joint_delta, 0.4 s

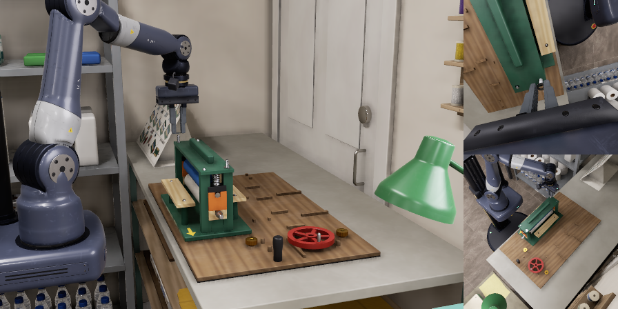R joints -34 21 84 0 75 124, 408 239 1098, 0 0 -100, -100 0 0, 14. Torso joints 531. Base. Camera 111 -1284 1415, 28 93 -25, 96 -29 -1

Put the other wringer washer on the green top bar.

R500508513500479500497 B500500500
